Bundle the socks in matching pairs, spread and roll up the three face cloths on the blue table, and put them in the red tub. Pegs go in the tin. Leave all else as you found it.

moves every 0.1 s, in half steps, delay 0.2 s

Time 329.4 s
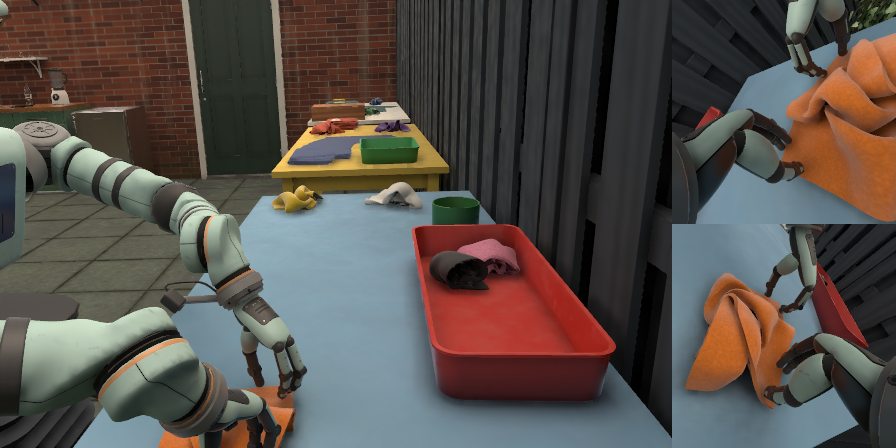C516 R473599364500600500561500579029t513519604i517560606m503560605e393537322 L477599402500600500416500554028t513481604i518440606m504441605e427558483

hold
L497500503
R499500501 L499502501
R499504501 L499504501
R499506501 L497504503
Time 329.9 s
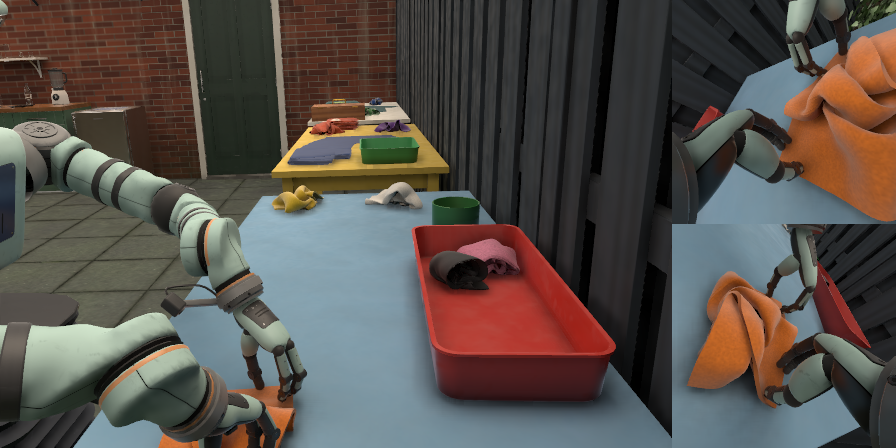C516 R473600364500600499561500579029t513519604i517560606m503560605e393537322 L477600402500600500416500554028t513481604i518440606m504441605e427558483

R499504501 L497504503
R499504501m500500501
hold
R499502501
hold
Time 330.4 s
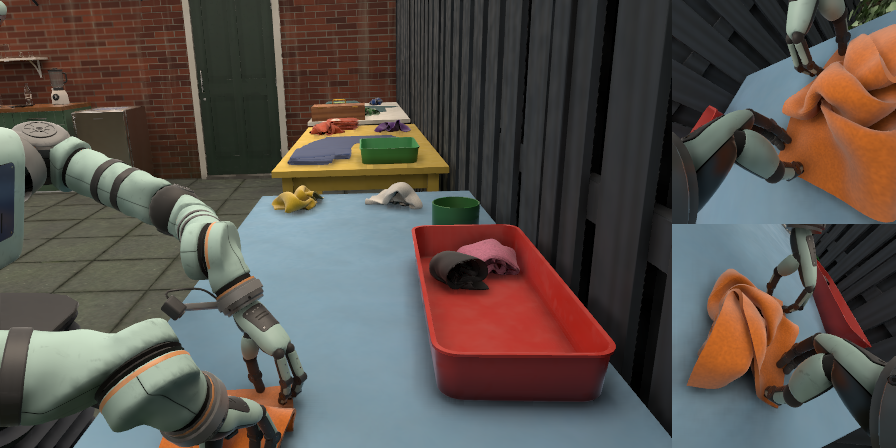C516 R473601364501600500561500579028t513519604i517559605m503559605e393538323 L477601402500600500416500554028t513481604i518440605m504440605e427559483

Rt500501500 Li500501499
Ri500499500m500499500 Lt500496500i500503500m500501500
Rt501510498i500493498m500497499 Lt501487497i500509498m500504499
Rt501519495i500488497m500494498 Lt502479494i499514497m500507498
Rt502523493i500485496m500492498 Lt502479493i499514496m500507498
Rt502518494i500488497m500493498 Lt501485495i500510497m500506499
Rm500495499 L496498501t500493498i500506498m500504499
R496500501t501507498i499493498m500497500 Lt500499500i500503499m500503500
Rt500503499i499495499 L497500503t500503502i500502500m500501501
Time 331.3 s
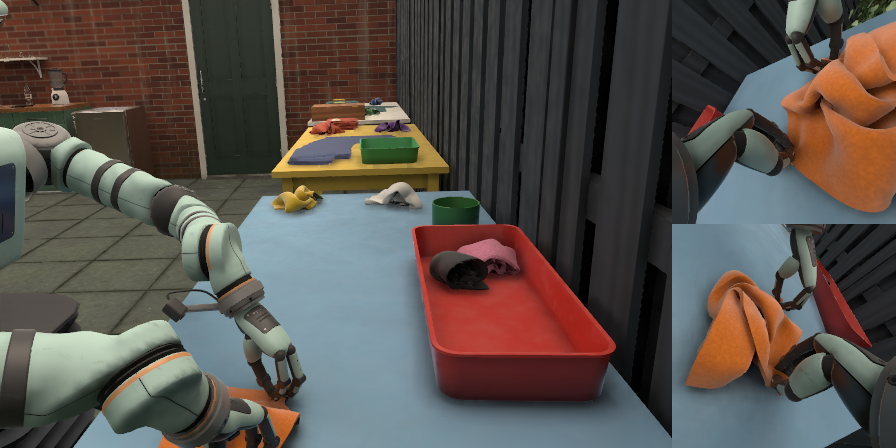C516 R473601364500600500561500579003t514535601i518549603m503551603e394538323 L477601402500600500416500554000t514460599i517454602m504448603e427559483

Rt500500501i500497500m500500501 Lt500505503i500500501
R497502500t500499501i500498500 Lt499506503i500499501m500499501
Rt500498501m500500501 Li500499501
Rt499497501i500499500 L499502501t500504501
R499504501m500500501 Lt500504501i500498501m500499501
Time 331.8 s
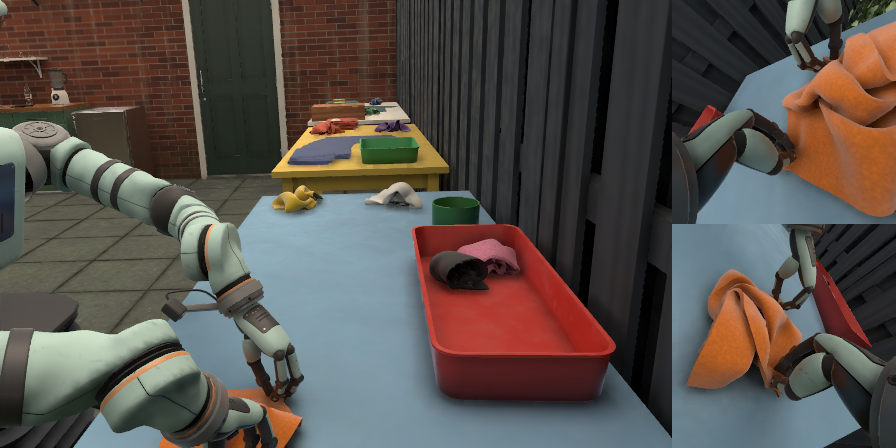C516 R473601364501600500561500579003t513533602i517549604m503549604e393538323 L477601402500600500416500554001t513466602i517453604m504450604e427559483

Rt499496502i500501501m500502501 Lt500505501i500496501
R497504500t500498501m500501500 Lm500498501
Rt500504499i500498499m500499500 Lt500498500i500500501m500499501
R497504500t501509497i500494498m500497499 L499500501t501491498i500504499m500501500
Rt501507498i500495499 Lt501486495i500507497m500503499
Rt501512496i500492497m500496499 L499502501t502483493i500510496m500505498
Rt502518492i499488495m500495498 Lt502486493i500509496m500505498
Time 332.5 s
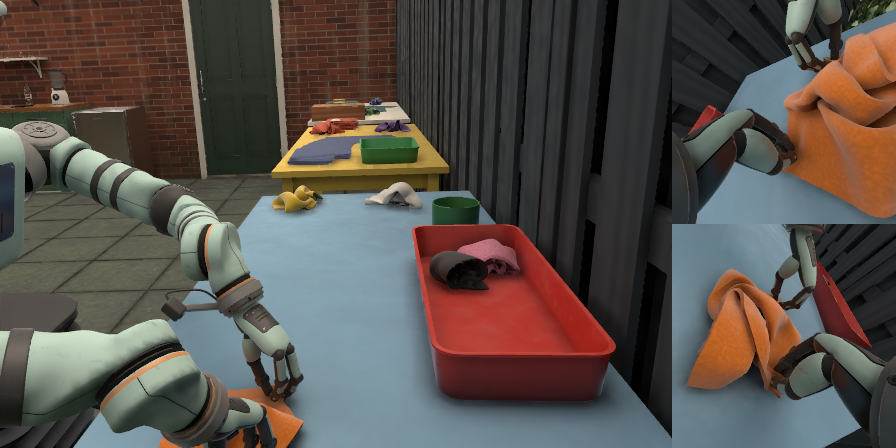C516 R473601364501600500561500579002t513533603i518548604m503548604e394538323 L477601402500600500416500554000t513462602i517455603m504451604e427559482

Rt502519491i499487494m500494498
R497502500 Lt503488494i499510496m500503499
Li498510496
Rm501495498
R499498501500500500500t502519492i500486495 L499498501t501508504i499497502m500497503
Lt501505504i500500502m500500503
R499498501t502519491i499486494 Lm500501502
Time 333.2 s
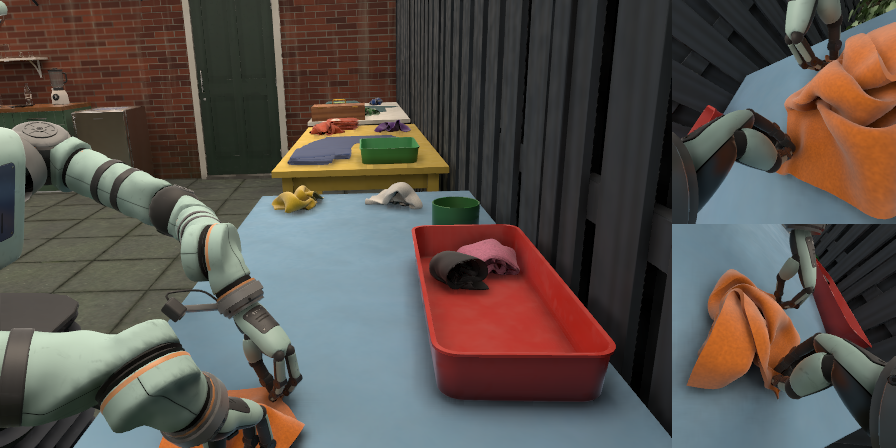C516 R473601364501600500561500579000t513534603i517547604m503546604e393538323 L477601401500600500416500554000t511459600i518456603m503454603e427559482

Rt502520491i498486494m500493498 Lt501499502i500503501m500504501
Rm500493497 Lt501497501i500504500m500505500
Lt501495500i500505499m500505500
Rt502521490i499485493 Li500504499
Lt503486495i499509496m501505498
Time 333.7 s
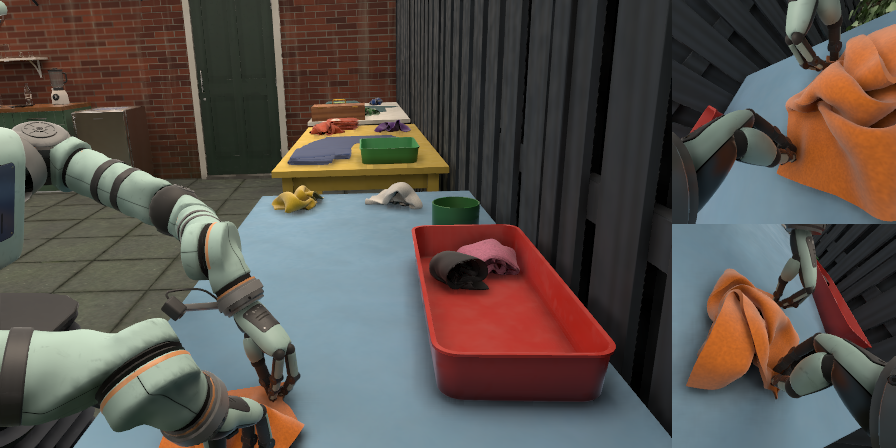C516 R473601364501600500561500579000t513534603i518547605m503545604e393538323 L477601401500600500416500554000t511464605i518457606m503457606e427559482

Ri497486494 Lt504477491i498515493m501508496
Ri493489495 Lt505472487i497518491m501509495
hold
Ri495488494
Ri499486494
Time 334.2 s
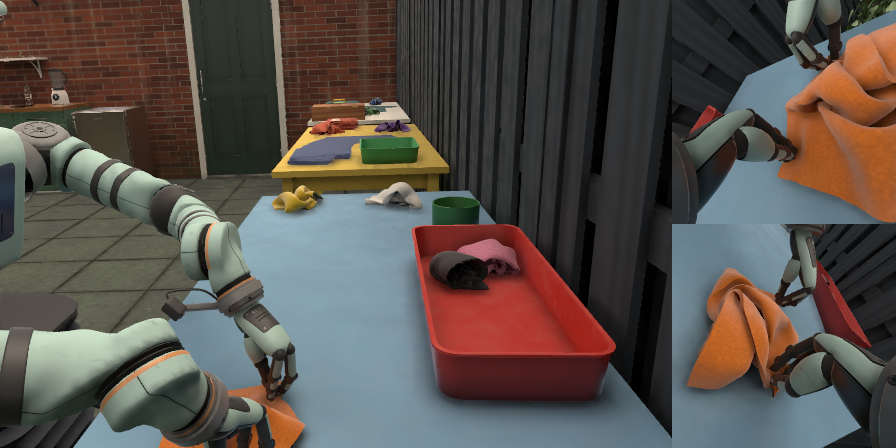C516 R473601364501600500561500579000t513535603i521545605m503545604e393538323 L477601401500600500416500554000t511460604i518460605m503461605e427559482

Lt505476488
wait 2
L497496503
L497494503499502499500
L496490501499504499500
L496484501499504499500t505477489
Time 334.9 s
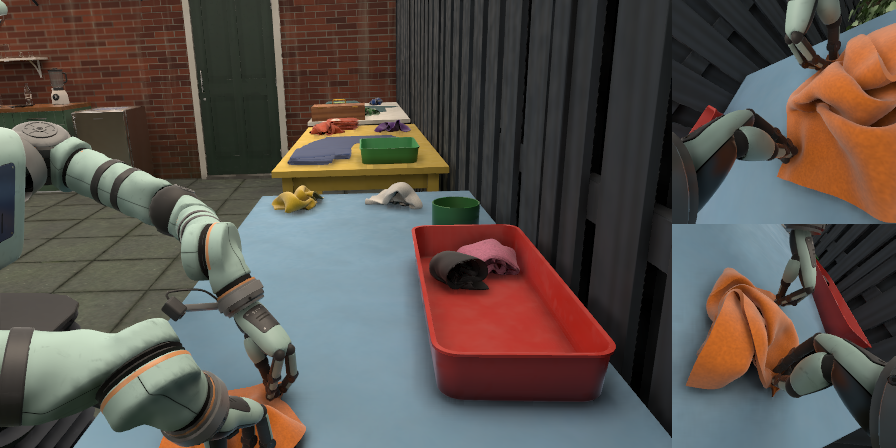C516 R473601364501600500561500579000t512535603i517546605m503545604e393538323 L477601401500600500416500554000t511458604i518461605m502461604e427559482

L496484501499504499500t503489495i498506497m501500499
L493486501499506499500t502513501i500488501m500485501
L493488501499508499500t502525501i500474501m500476501
L494490500499508499500t502530501i500475500m500475501
L493492499499508499500t501525501i499482500m501484500
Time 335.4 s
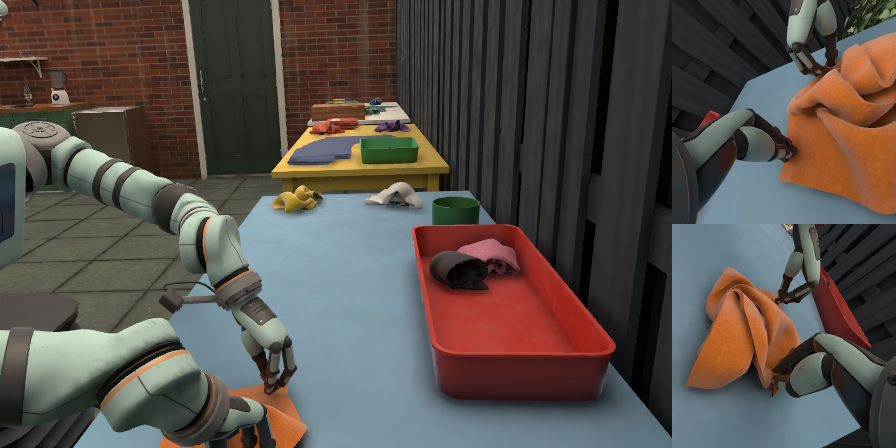C516 R473601364501600500561500579000t512535603i517546605m503545604e393538323 L477598401501600499419502558000t511457603i518458605m502458604e427558484

L492494500499508499500m501492500
L493496501499508499500i500497500m501497500
L493496501499508499500
L492498500499508499500
L492500500499508499500
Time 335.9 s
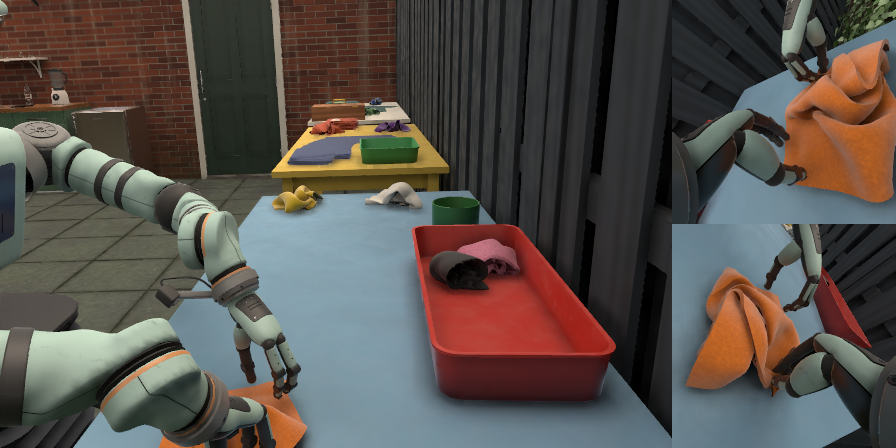C516 R473601364501600500561500579000t512535603i517546605m503545604e393538323 L475597401503600498423504564043t512488605i518433605m503433605e428559486

L493502501499508499500
L493504501500506500500
L494502500500504500500
L496500501
hold
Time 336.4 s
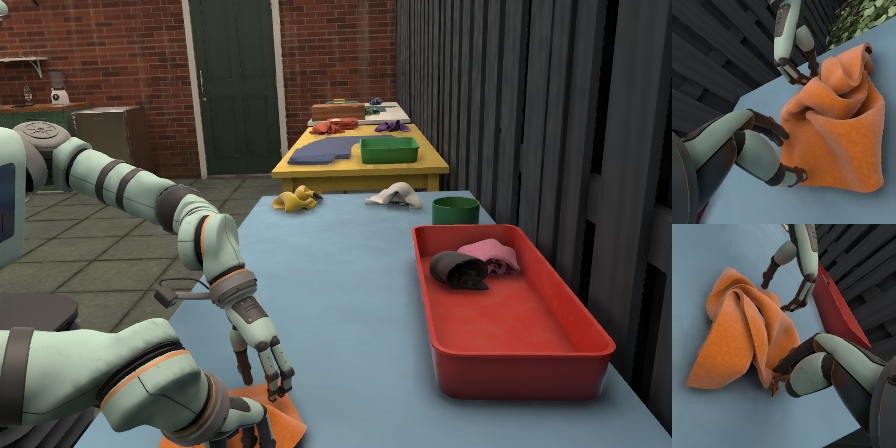C516 R473601364501600500561500579000t512535603i517546605m503545604e393538323 L474598400504600497428505569044t512489605i518432605m503433605e428560487

hold
hold
L497500500500502500500
L497502500
L499504501
L499502501
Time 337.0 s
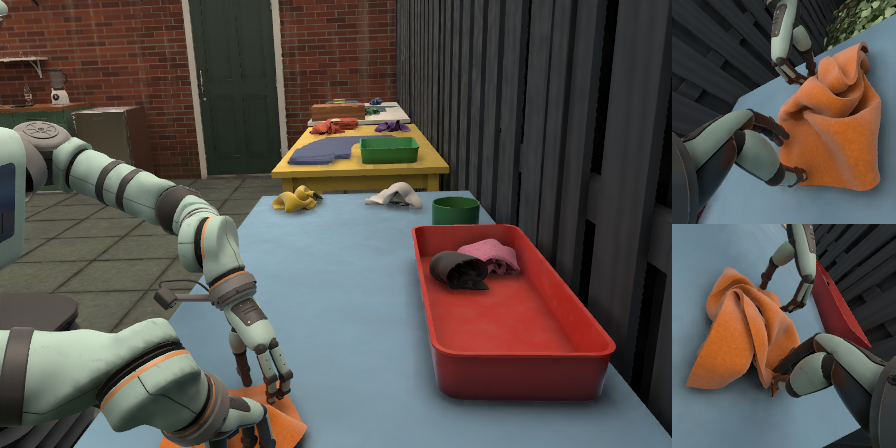C516 R473601364501600500561500579000t512535603i517546605m503545604e393538323 L474598400504600497429505570044t512489605i518432605m503433605e428560487

hold
L497498503
hold
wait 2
L499500501
L499504501501500501500
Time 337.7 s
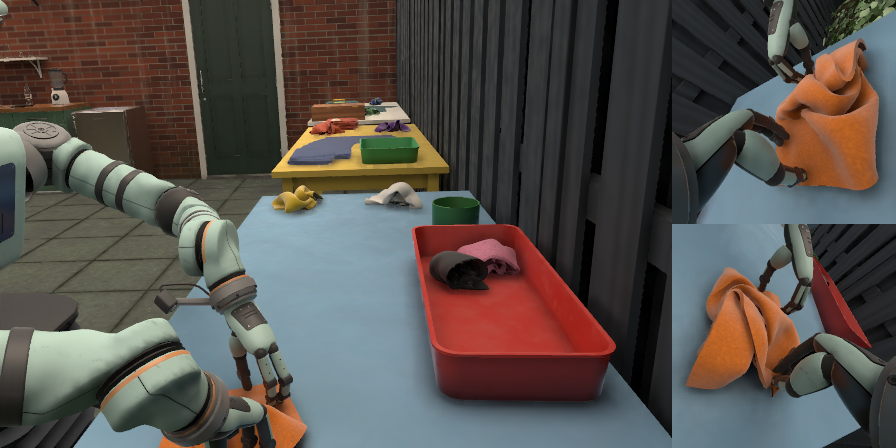C516 R473601364501600500561500579000t512535603i517546605m503545604e393538323 L473600400504600497429505571044t512489605i518432605m503433605e427561487

L499506501503500503500
L499506501503500503500
L499504501
L499502501
hold
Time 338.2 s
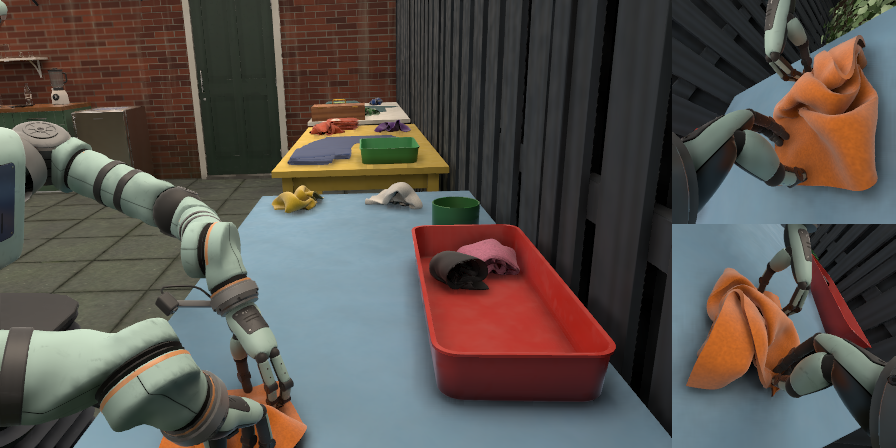C516 R473601364501600500561500579000t512535603i517546605m503545604e393538323 L473601400502600498429502571044t512489605i518432605m503432605e427560485

Lt501500500
hold
Lt501497500i500503500m500502500
Lt501490499i500506499m500503499
Lt502481497i500511499m500506499
Lt502474494i499515497m500508498
Li499513497m500508498
Lt501490497i500508498m500507499
Lt500501501i500502500m500504500
